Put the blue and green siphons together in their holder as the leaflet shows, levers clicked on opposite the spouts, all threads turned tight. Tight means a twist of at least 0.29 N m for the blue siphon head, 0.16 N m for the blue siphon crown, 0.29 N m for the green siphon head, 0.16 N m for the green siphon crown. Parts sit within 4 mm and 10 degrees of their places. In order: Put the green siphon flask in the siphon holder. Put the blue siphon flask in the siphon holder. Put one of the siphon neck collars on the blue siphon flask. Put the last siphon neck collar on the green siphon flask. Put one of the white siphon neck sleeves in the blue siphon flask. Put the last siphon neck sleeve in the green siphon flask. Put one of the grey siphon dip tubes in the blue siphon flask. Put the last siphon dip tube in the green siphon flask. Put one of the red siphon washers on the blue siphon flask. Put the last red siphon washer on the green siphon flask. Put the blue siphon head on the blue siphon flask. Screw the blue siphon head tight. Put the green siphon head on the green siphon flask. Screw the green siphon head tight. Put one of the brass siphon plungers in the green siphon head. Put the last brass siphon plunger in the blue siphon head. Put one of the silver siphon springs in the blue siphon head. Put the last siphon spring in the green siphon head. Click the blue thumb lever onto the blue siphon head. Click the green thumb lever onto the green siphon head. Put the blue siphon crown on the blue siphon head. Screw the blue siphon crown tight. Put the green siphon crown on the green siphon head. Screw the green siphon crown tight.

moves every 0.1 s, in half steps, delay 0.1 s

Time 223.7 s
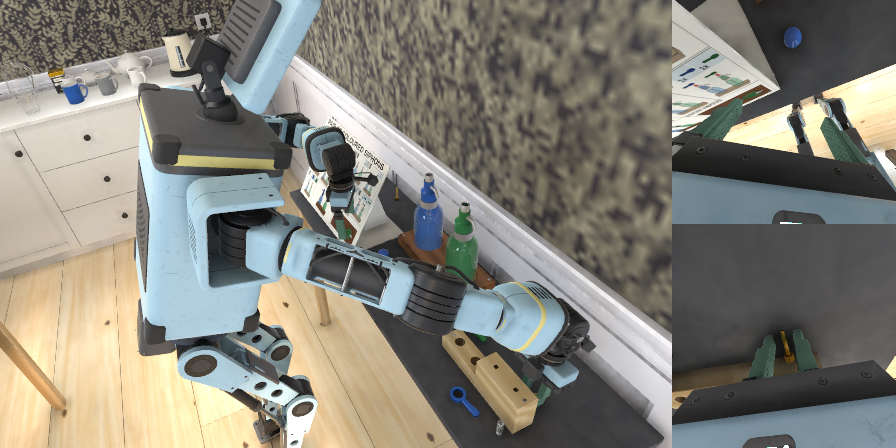C537 R576734396486599492546500411026e519641384 L481703517500600500479500402110e444657584

hold
hold
hold
R500502500
hold
hold
R500504500500500500474
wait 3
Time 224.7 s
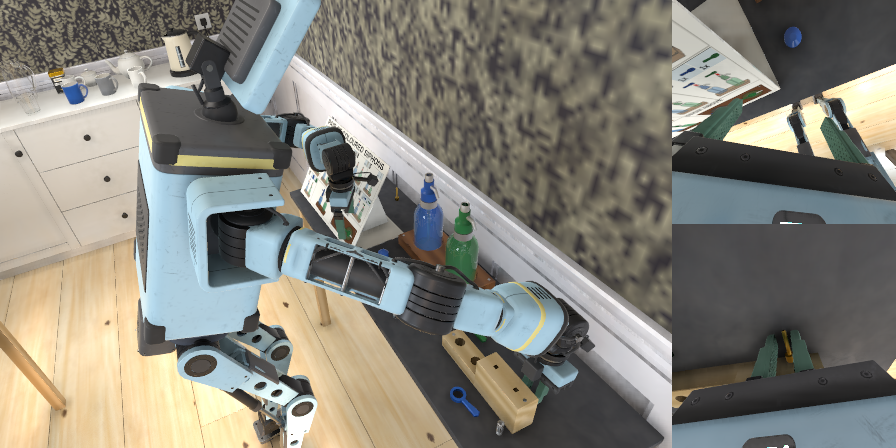C537 R575734396486599493547500412012e519641384 L481703517500600500479500402110e444657584

hold
hold
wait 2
R501488498
R501474498502502496500e497472481
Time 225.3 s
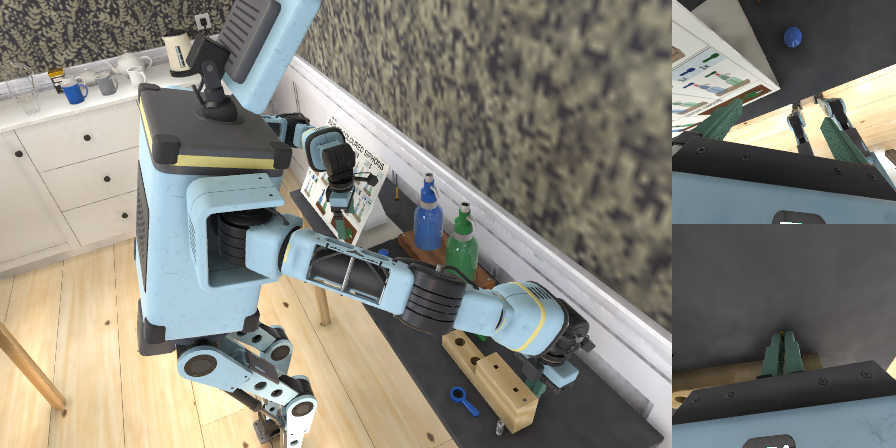C537 R576734396486599493547500412005e519641384 L481703517500600500479500402110e444657584

R504456500508506482500
R507446505515512470500
R507442505521516457500
R509440504521520446500
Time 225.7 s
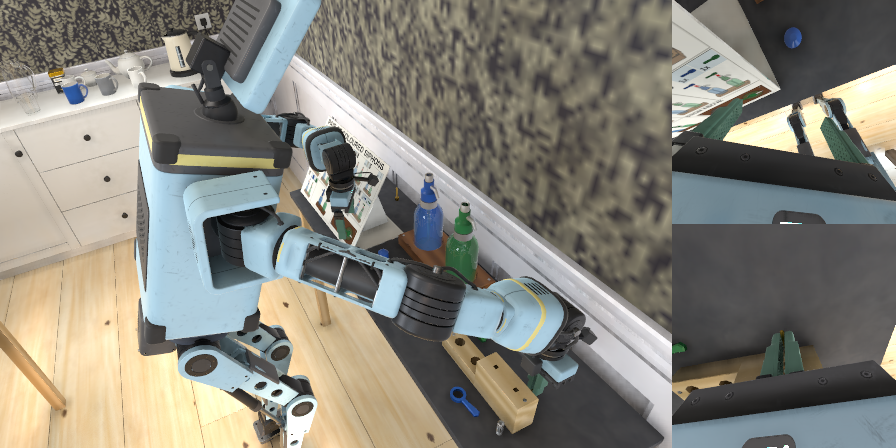C537 R576726396498600498542499409005e515633373 L481703517500600500479500402110e444657584

R507442505521520442500
R502446505520518445500
R498450504515518450500
R497454501512516453500
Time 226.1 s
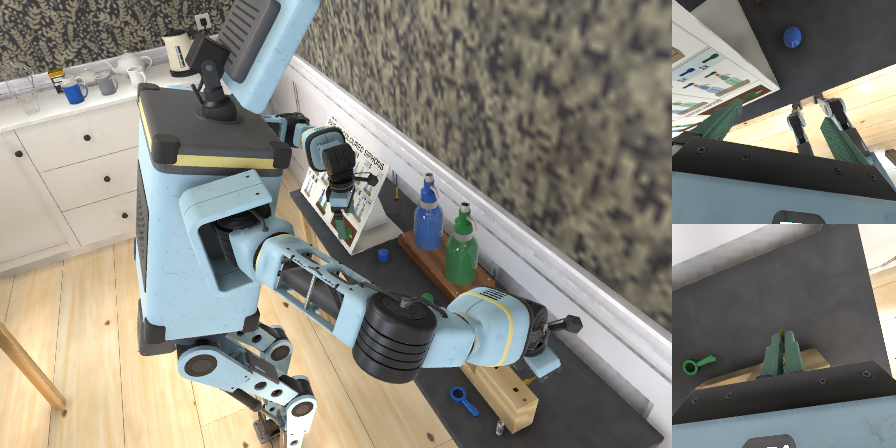C537 R577714396538592510529499404005e500627353 L481703517500600500479500402110e444657584

R493458501510514456500
R490460498508514458500
R486464496505514459500
R482470496505514459500
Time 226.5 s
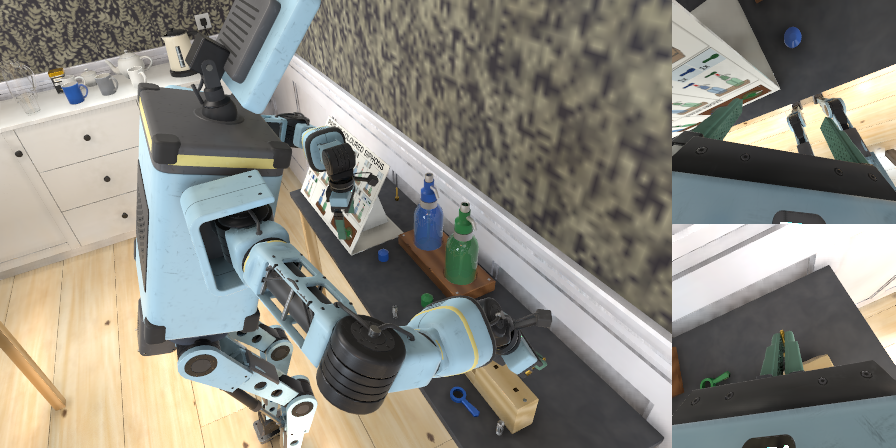C537 R576705396567574511517499401005e489627344 L481703517500600500479500402110e444657584

R477474497505514459500
R476476496503514458500
R471478496500516454500
R461478494500518445500
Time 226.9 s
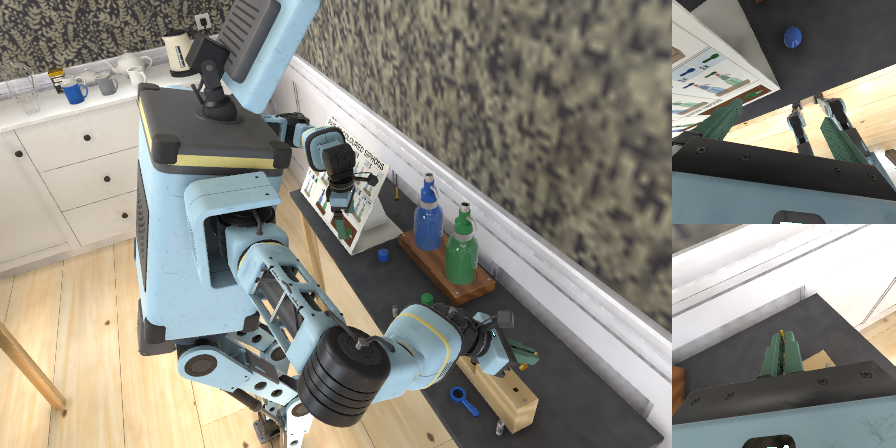C537 R571699395586551505506499400005e484628342 L481703517500600500479500402110e444657584

R457484494500518441500
R456498496497516446500
R462512497496514459500
R479522497499508478500
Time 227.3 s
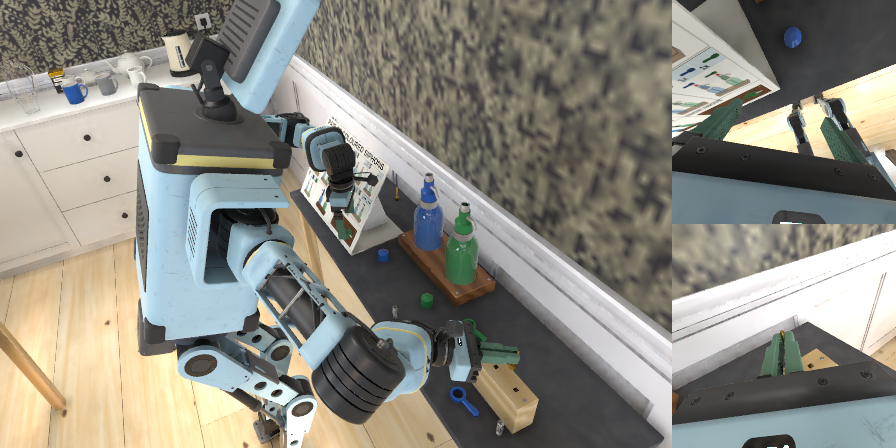C537 R562696394599514493493499400005e490634346 L481703517500600500479500402110e444657584

R494522499
R500514500
R501508498
hold
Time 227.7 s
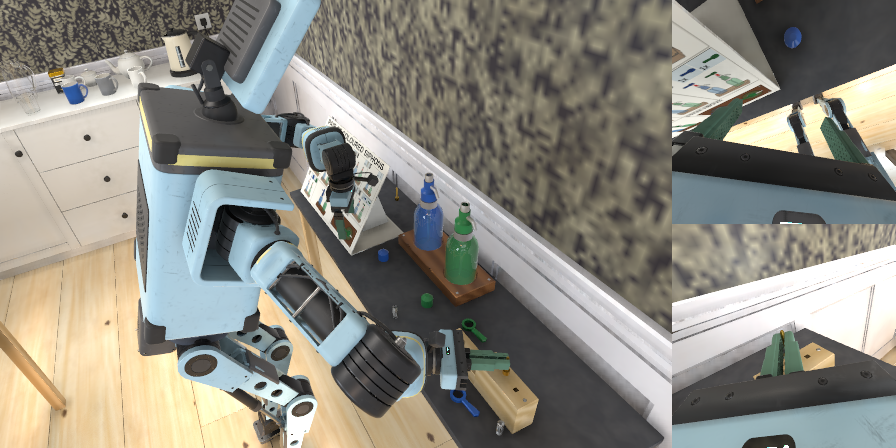C537 R559700394599504489489500401005e494639350 L481703517500600500479500402110e444657584

hold
hold
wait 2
R500506500
R501514498
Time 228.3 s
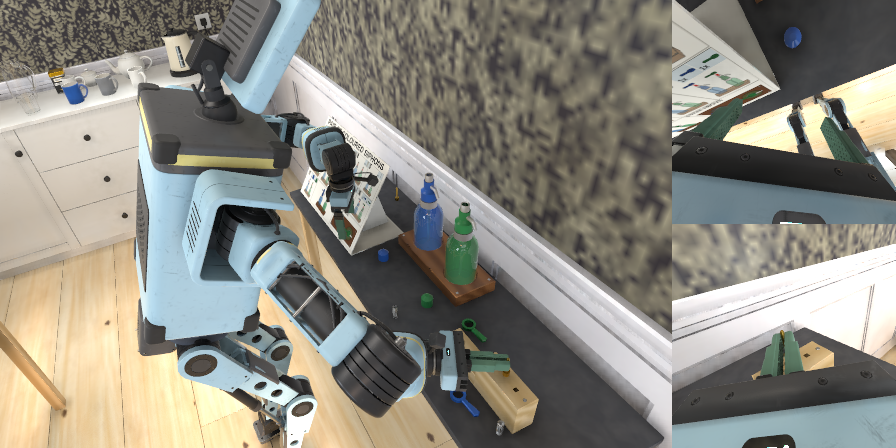C537 R559701394599504489489500401005e495639351 L481703517500600500479500402110e444657584

R502518496
R502514496
R501508498
hold
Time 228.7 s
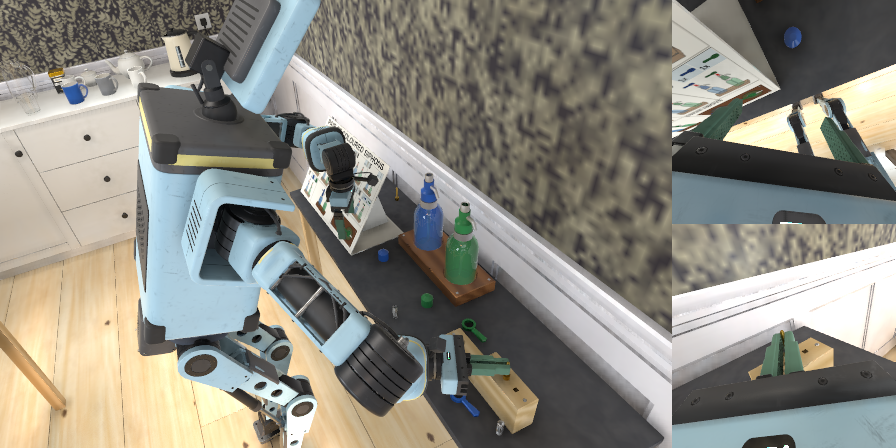C537 R560703393599503489489500401005e495640352 L481703517501600500479500402110e444657584

R501508498499500502500
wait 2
R501504498
R501502498499500502521
hold
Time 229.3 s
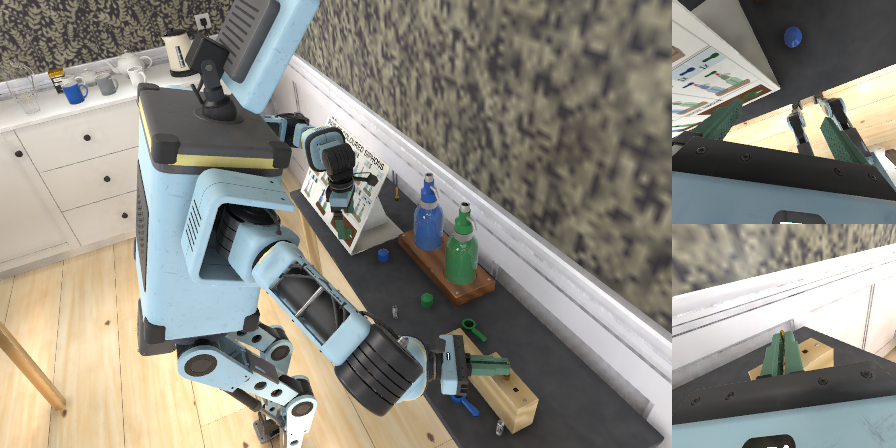C537 R560703393599503489489500401005e496641352 L481703517500600500479500402110e444657584

hold
R500498500
hold
hold
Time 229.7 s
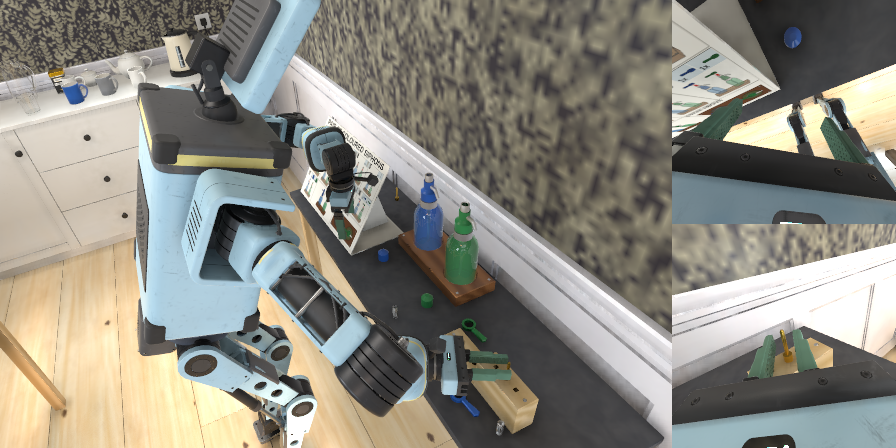C537 R560703393599503489489500401026e495641352 L481703517500600500479500402110e444657584

hold
R500486500
R500470500
R500452500500500504500
R500442500503498514500
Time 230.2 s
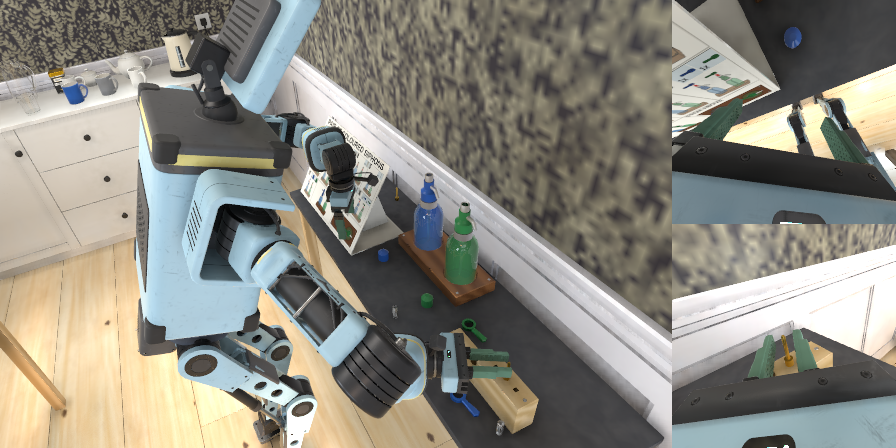C537 R560700393599504489489499401026e494639350 L481703517500600500479500402110e444657584

R503450499504496537500
R502466501505494554500
R499476502505492554500
R497482503504492550500
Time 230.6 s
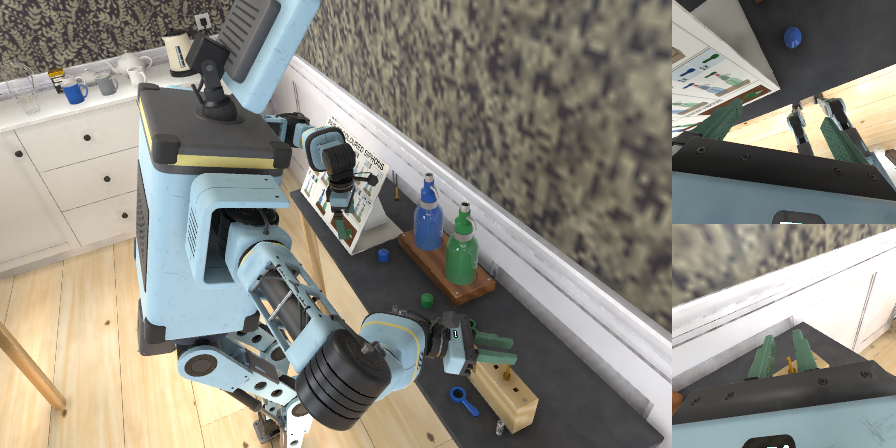C537 R560690393596528492491499400026e482629341 L481703517500600500479500402110e444657584

R497484501503494547500
R499486502502494545500
R500486500502494545500
R500484500502494545500
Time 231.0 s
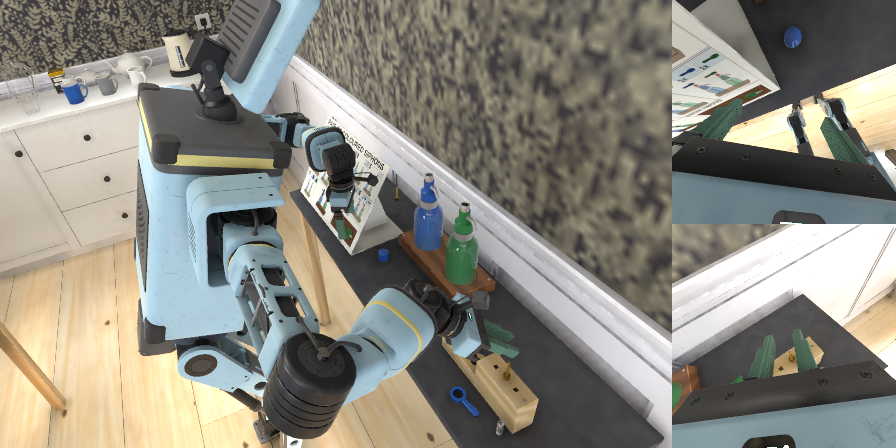C537 R559686393581559497497499400026e474624336 L481703517500600500479500402110e444657584

R500484500501494548500
R503484499499494552500
R503484499499492556500
R504492500500492559500
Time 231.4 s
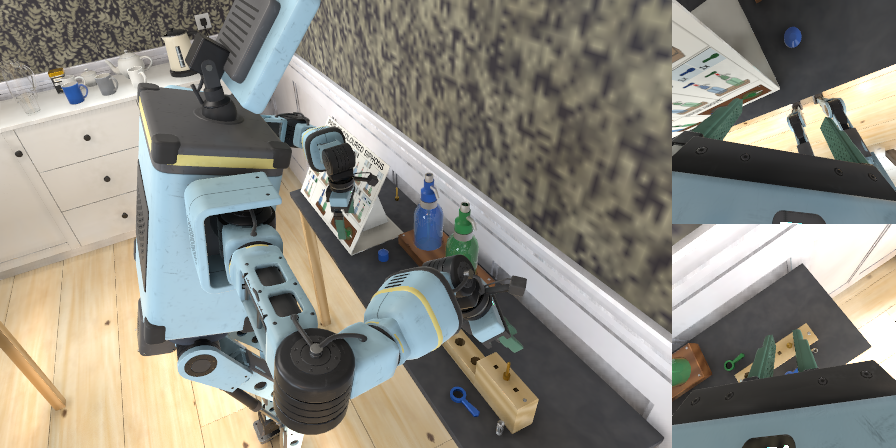C537 R560682393556583501502499400026e476623338 L481703517500600500479500402110e444657584

R507502499498492565500
R503520499495490570500
R494536499493490571500
R487544501494492563500e579512565
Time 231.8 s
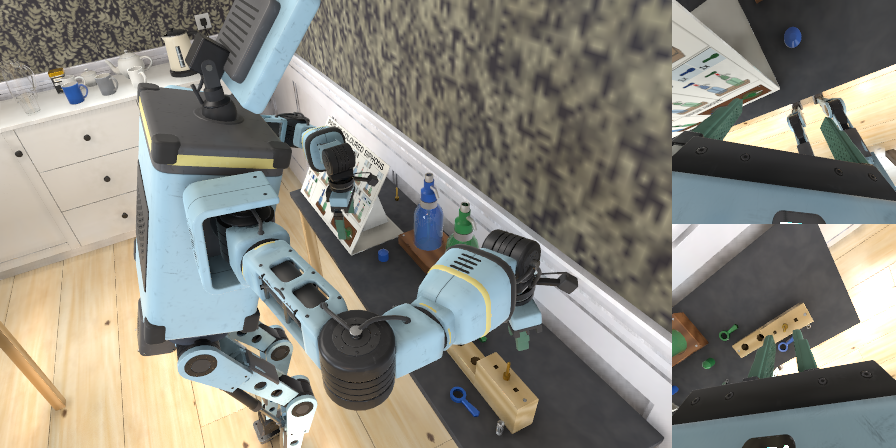C537 R561682393512599501510500400026e492625346 L481703517500600500479500402110e444657584

R487542499493494551500
R493534497495496531500
R496530498
R499520497499500502500
